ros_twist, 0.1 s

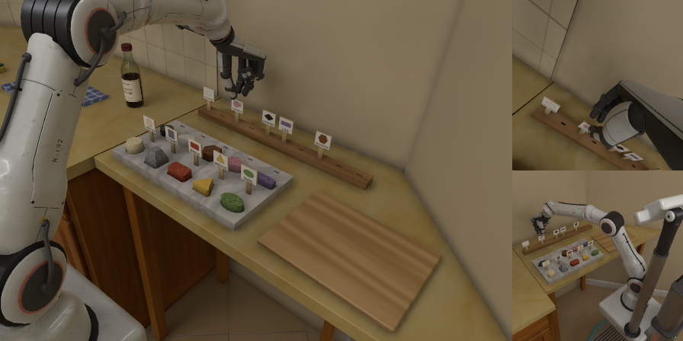R 808 188 127, 4 0 -100, 100 -3 4, 16, tips 21 48 177, 34 85 179, 9 86 178, -14 57 94, -31 55 84. Base. Camera -27 -471 604, 67 46 -58, 59 -80 4

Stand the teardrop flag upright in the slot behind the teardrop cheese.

twist: {linear: {x: -0.001, y: -0.002, z: -0.003}, angular: {x: 0.00, y: 0.00, z: 0.00}}
gripper: {position: 0.016}
thumb: {thumb_x: 0.000, thumb_y: 0.000, thumb_z: 0.000}
index: {index_x: 0.000, index_y: 0.000, index_z: 0.000}
middle: {middle_x: 0.000, middle_y: 0.000, middle_z: 0.000}
ring: {ring_x: 0.000, ring_y: 0.000, ring_z: 0.000}
little: {little_x: 0.000, little_y: 0.000, little_z: 0.000}
cmd_vel: {linear: {x: 0.000, y: 0.000}, angular: {z: 0.00}}
